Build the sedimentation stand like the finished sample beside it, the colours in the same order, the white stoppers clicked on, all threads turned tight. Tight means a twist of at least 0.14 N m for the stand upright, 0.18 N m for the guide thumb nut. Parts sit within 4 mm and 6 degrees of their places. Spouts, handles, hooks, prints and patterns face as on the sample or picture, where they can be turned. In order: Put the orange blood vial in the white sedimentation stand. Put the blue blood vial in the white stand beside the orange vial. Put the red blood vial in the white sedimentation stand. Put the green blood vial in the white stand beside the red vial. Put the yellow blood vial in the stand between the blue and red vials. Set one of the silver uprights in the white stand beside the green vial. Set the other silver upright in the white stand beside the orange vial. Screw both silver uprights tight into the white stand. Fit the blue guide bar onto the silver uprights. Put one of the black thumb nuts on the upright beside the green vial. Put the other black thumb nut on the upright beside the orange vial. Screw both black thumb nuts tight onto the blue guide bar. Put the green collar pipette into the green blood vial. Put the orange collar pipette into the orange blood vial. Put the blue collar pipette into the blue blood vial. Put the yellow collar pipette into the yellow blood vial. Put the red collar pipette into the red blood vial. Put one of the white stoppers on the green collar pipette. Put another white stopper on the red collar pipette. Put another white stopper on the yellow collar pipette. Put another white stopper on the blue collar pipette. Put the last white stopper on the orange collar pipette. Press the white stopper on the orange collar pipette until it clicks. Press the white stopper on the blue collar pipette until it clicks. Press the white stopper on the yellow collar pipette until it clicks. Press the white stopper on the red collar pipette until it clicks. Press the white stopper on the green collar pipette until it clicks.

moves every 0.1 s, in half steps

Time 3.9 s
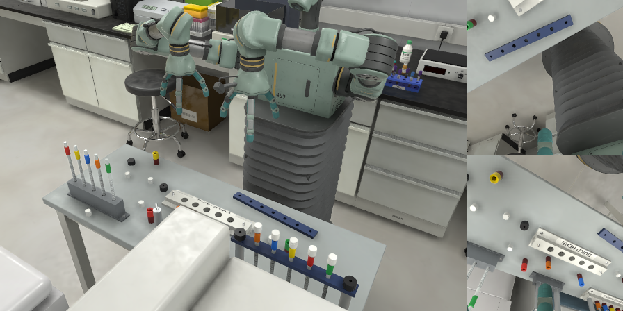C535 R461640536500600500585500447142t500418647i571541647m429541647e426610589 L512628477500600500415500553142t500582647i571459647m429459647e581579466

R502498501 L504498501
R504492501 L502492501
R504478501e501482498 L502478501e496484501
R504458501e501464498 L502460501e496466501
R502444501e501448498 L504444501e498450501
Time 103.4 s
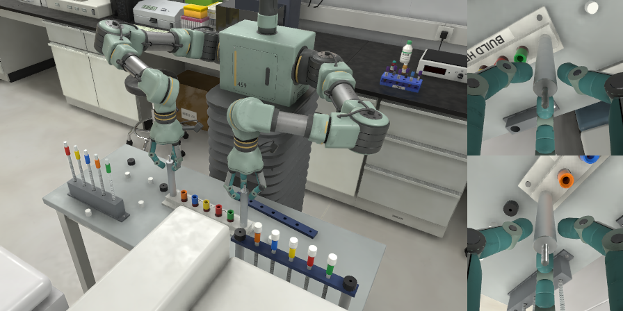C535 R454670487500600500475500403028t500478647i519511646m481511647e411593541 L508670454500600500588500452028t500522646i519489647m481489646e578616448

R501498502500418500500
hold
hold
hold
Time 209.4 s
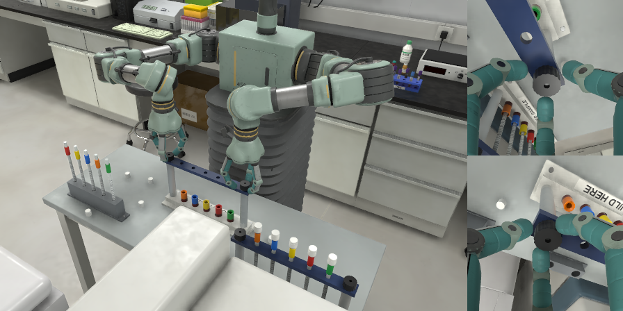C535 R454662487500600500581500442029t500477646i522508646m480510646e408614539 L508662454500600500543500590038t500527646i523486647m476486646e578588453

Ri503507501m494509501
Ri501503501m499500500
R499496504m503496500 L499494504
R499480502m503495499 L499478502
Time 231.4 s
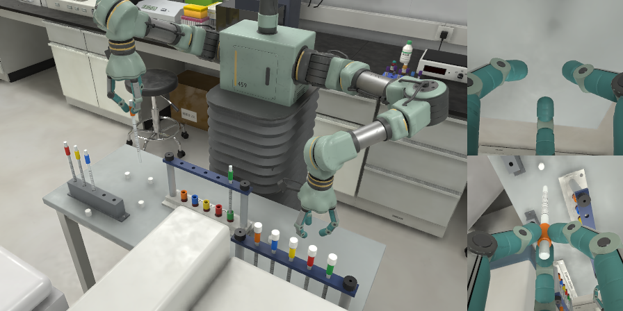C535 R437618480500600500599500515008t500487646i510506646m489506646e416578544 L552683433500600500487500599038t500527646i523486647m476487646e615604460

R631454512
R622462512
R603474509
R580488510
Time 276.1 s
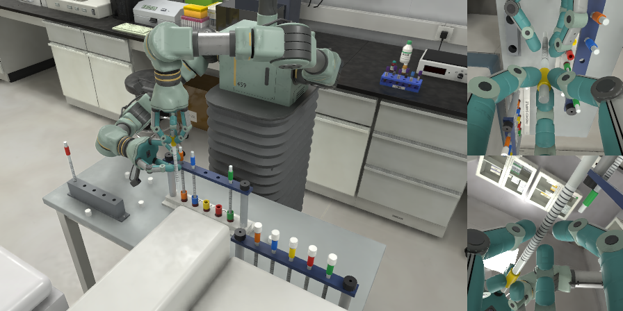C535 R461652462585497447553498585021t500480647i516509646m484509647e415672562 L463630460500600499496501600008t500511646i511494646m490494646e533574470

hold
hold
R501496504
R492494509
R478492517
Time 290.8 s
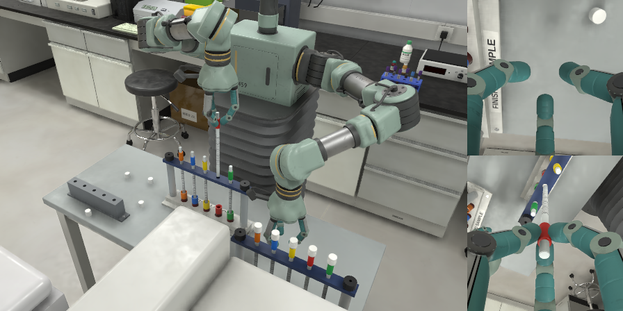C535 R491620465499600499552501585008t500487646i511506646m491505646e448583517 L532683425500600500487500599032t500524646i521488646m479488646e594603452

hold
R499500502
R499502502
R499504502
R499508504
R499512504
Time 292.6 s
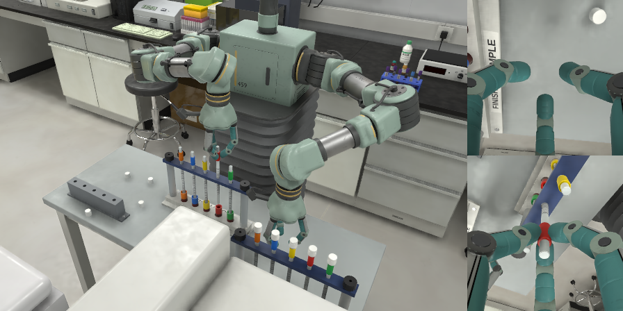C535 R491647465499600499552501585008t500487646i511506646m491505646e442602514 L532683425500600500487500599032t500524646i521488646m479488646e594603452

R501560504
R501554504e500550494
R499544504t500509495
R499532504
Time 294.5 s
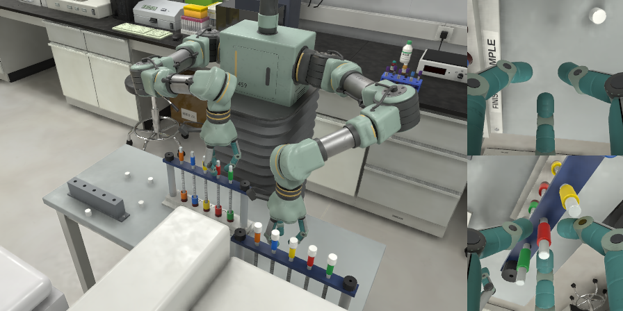C535 R491657466499600499552501585028t500478647i519511646m481511646e441612513 L532683425500600500487500599029t500522647i519489647m481489647e594603452

R499478502 L522498512500506500500
R499454502 L549498523500514500500
R495418506500506500500 L578502538500526500500
R486390508500514500500 L601504552500536500500
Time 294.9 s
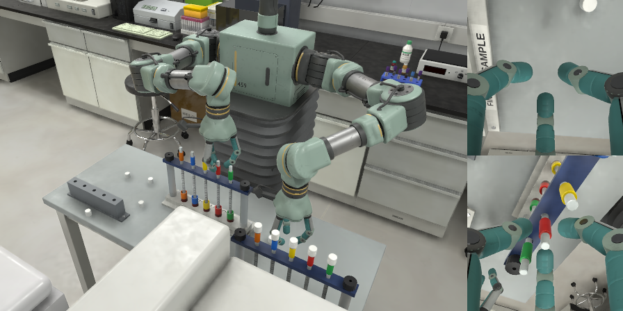C535 R491652465499600499553501585029t500478647i519511646m481511646e441608513 L538683427500600500493500600029t500522647i519489647m481489647e600603454

R461382516500526500500 L609510566500542500500
R430394523500538500500 L599516575500546500500
R399430532500544500500 L543524577500548500500
R377468536499548498500e419494551 L481532570500548500500
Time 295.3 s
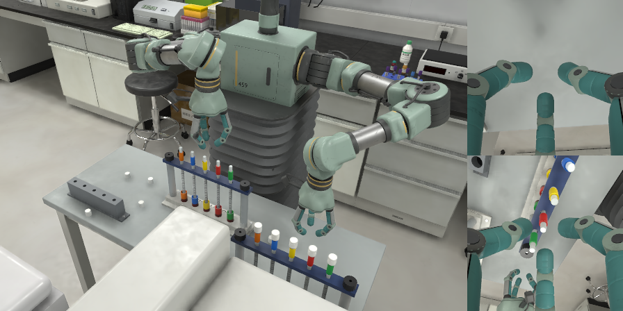C535 R482636468499600499566501575029t500478647i519511646m481511646e437596518 L553685437499600500517500599029t500522647i519489647m481489647e616605460

R367508537499550498500e408524556 L422536554499548498500
R365536537499550498500e408548556 L392536536501546498500
R373558537500550500500e413556559 L385536521500544500500
R383572536500550500500e421556558 L395534512500538500500
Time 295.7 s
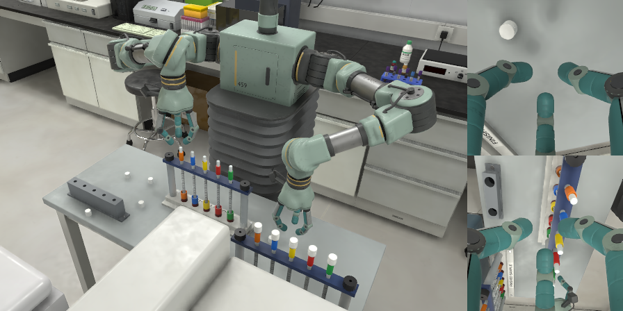C535 R462639473500600499584500555029t500478647i519511646m481511646e422602527 L539691444500600500541500591029t500522647i519489647m481489647e604606454

R393586533501550502500e428562561 L421534508501528502500
R401596533500550500500 L445530506
R408604529500550500500 L470522505
R416612527500550500500 L484510503
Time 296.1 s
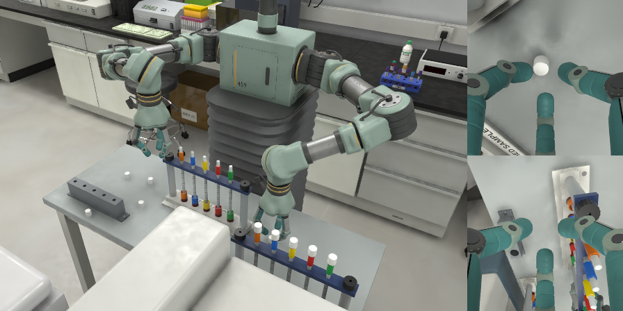C535 R445653477500600499595500530029t500478647i519511646m481511646e411612536 L529697444500600500552500585029t500522647i519489647m481489647e593608451

R424620524500550500500
R433626522500550500500
R445630518500550500500
R456632515500548500500
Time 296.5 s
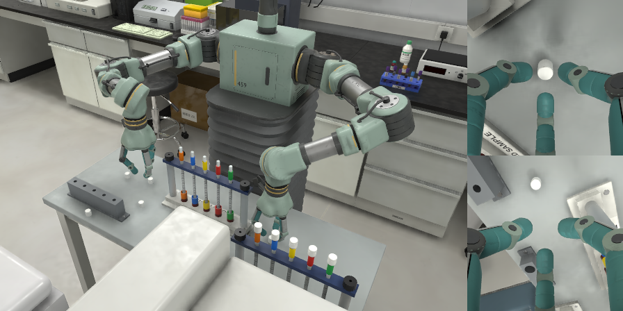C535 R435670480500600499600500507029t500478647i519511646m481511646e406627544 L528697444500600500552500585029t500522647i519489647m481489647e592609451

R468626511500544500500e499582525
R478616511500536500500
R488594508500524500500
R493572506
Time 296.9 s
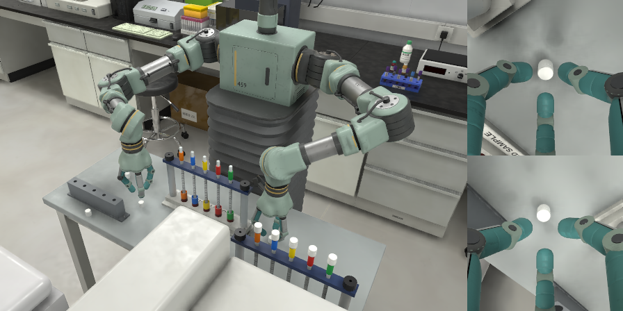C535 R430692481500600500598500482029t500478647i519511646m481511646e405639548 L528697444500600500552500585029t500522647i519489647m481489647e592609451

R499542502
R501520502
hold
hold
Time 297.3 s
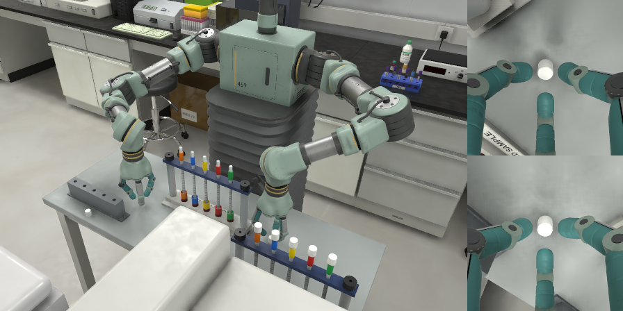C535 R429698481500600500598500480029t500478647i519511646m481511646e406642548 L528697444500600500552500585029t500522647i519489647m481489647e592609451

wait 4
R501496502
hold
hold
R501514502 L501514502
R501528502e505506494 L501530502
R502536501e505508496 L501536502
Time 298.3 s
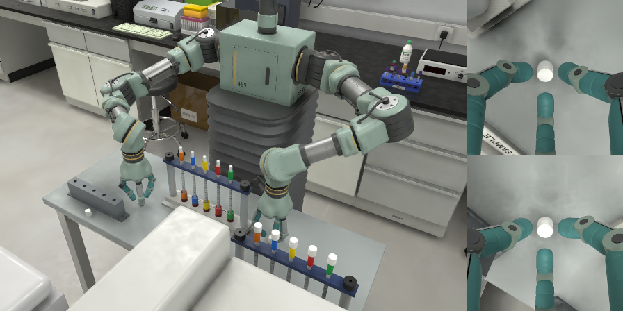C535 R430699481500600500598500480029t500478647i519511646m481511646e406643548 L528699444500600500552500585029t500522647i519489647m481489647e592610451

R501528502 L501530502
R501516502
hold
hold
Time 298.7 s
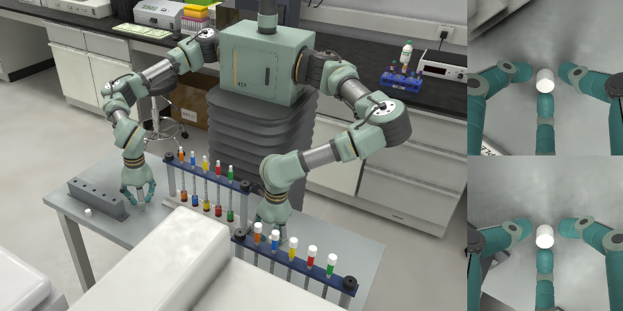C535 R430703481500600500598500480029t500478647i519511646m481511646e407643548 L528703444500600500552500585029t500522647i519489647m481489647e591612450

hold
R501498502
hold
Lt500495500i496502500m504502500
Lt500494500i495503500m505502500
Li495503500m505503500
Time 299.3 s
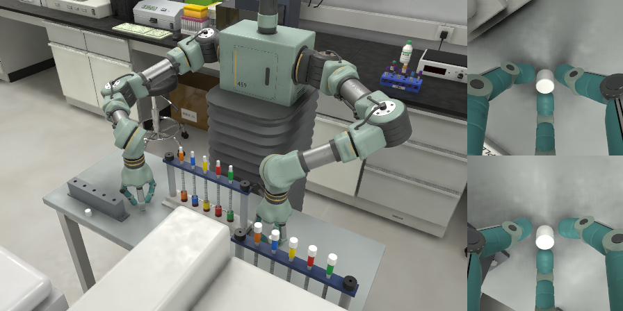C535 R430703481500600500598500480029t500478647i519511646m481511646e407644548 L528703444500600500552500585021t500518647i516491647m484491647e591612450

Lt500494500i495503500m505503500
Lt500494500i495503500m505503500
Lt500494500i495503500m505503500
Lt500498499i496502498m504502498
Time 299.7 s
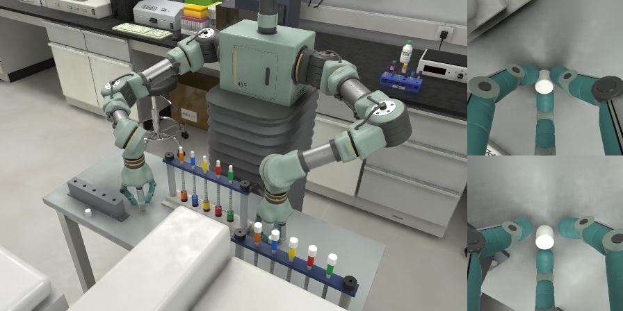C535 R430703481500600500598500480029t500478647i519511646m481511646e407644548 L528703444500600500552500585014t500514648i513492648m487492648e591612450

Lt500494496i491505494m509505494
Lt500490494i486508491m514508491
Lt500489494i486508491m515508491
hold
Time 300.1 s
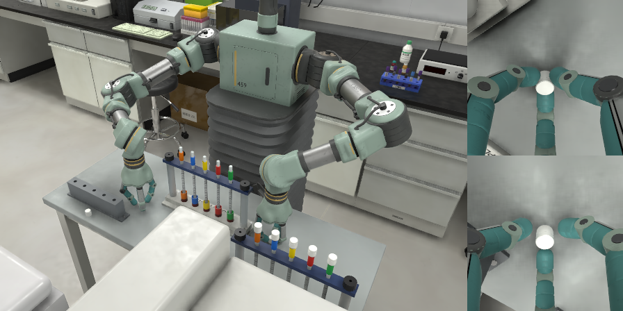C535 R430703481500600500598500480029t500478647i519511646m481511646e407644548 L528703444500600500552500585011t500513646i512493646m488493646e591612450

L501490502m514507492
L501480502
L501458502
L499434502
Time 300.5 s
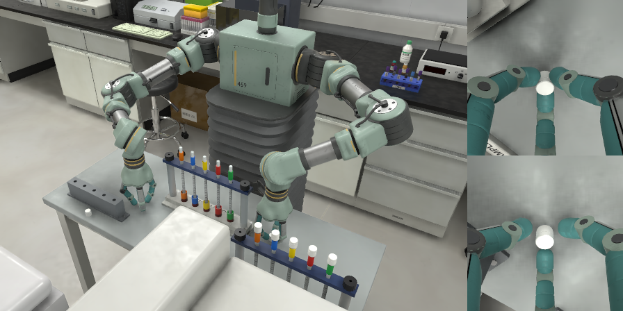C535 R430703481500600500598500480029t500478647i519511646m481511646e407644548 L528701444500600500552500585011t500513646i511493646m488493646e592611451

L499402502
L499374504498500501500
L499356504494500502500
L498348507491500505500
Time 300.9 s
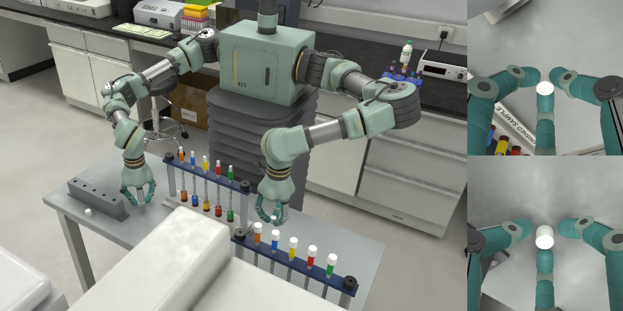C535 R430703481500600500598500480029t500478647i519511646m481511646e407644548 L528681444499600498552502585011t500513646i511493646m488493646e595602452

L493346510487500506500e518414526
L487346514486500508500i488509493
L478348519486500508500
L467350524486500508500
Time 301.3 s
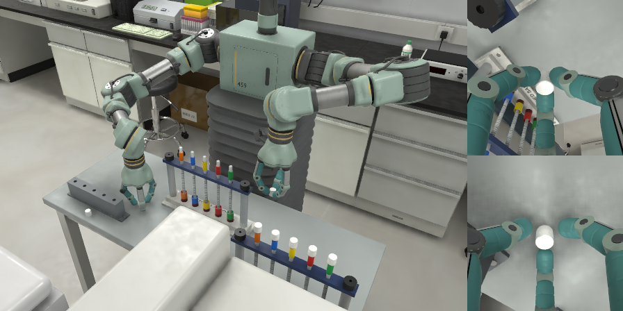C535 R430703481500600500598500480029t500478647i519511646m481511646e407644548 L526658446494599491552511585011t500513646i512493646m488493646e598588457

L451360533486500508500
L436374544484500509500
L412406557484500509500
L397444568484500509500
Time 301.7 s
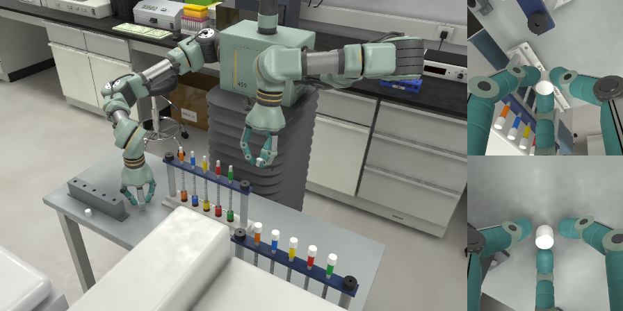C535 R430703481500600500598500480029t500478647i519511646m481511646e407644548 L515639452490598483551520584011t500513646i512493646m488493646e593577460

L394490566488502508500
L407526559490502507500
L435546542
L464550527
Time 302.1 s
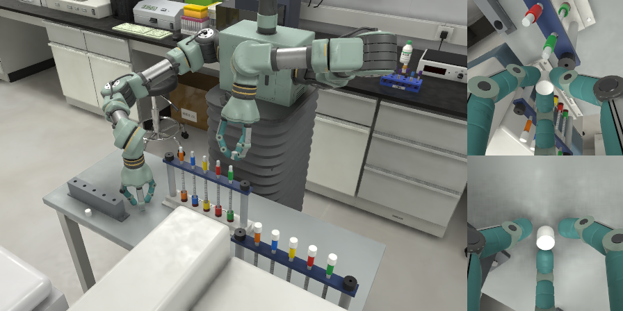C535 R429703481500600500598500480029t500478647i519511646m481511646e407644548 L501643460487596477551526582011t500513646i512493646m488493646e578574459

L485536513499500502500
hold
hold
hold
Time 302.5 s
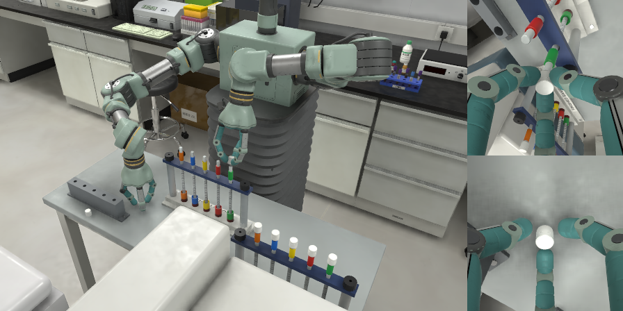C535 R430703481500600500598500480029t500478647i519511646m481511646e407644548 L500646461486596477551527582011t500513646i512493646m488493646e575577458

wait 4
L502498501
hold
Li487508492m513508492
hold
hold
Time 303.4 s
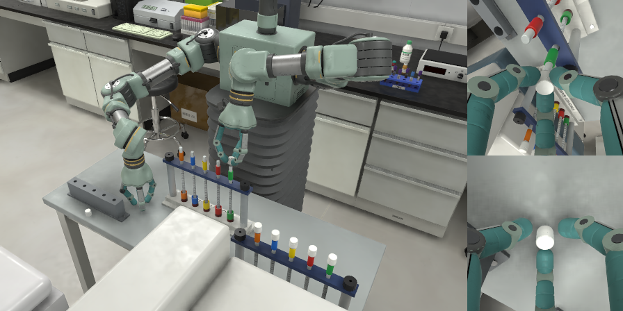C535 R430703481500600500598500480029t500478647i519511646m481511646e407644548 L500646461486596477551527582011t500513646i512493646m488493646e575577458

L502502501
L500508500499498498500
L500510500
hold
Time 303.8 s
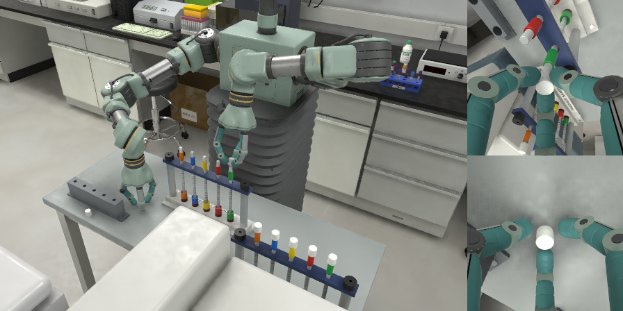C535 R430703481500600500598500480029t500478647i519511646m481511646e407644548 L500648460487596477551527582011t500513646i512493646m488494646e574577458

L499504498
L497502497502500499500
L496502493512500492500
L496500493525500484500
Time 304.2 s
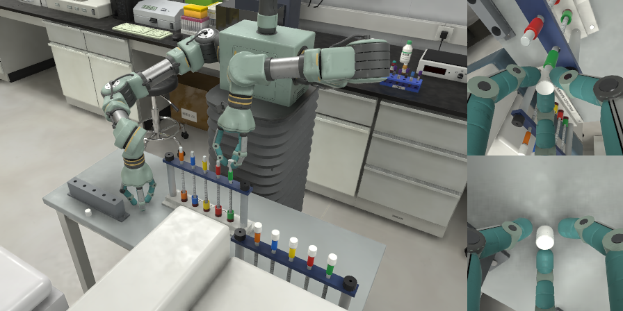C535 R430703481500600500598500480029t500478647i519511646m481511646e407644548 L499648460488597478551525583011t500514646i512493646m488494646e574578457

L496500493535500477500
L496500495539500476500
L497500497530500481500
hold
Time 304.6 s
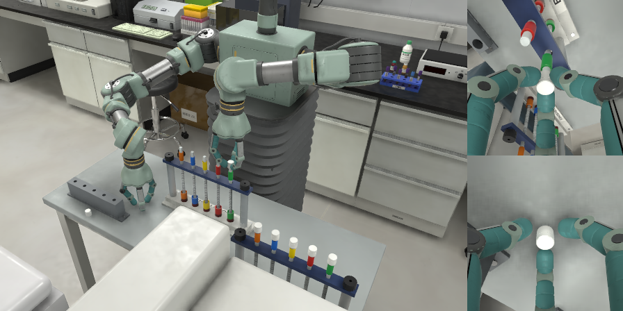C535 R429703481500600500598500480029t500478647i519511646m481511646e407644548 L499649459500600497552503585011t500514646i512494646m488494646e569579457

hold
L503498503502500499500
hold
hold
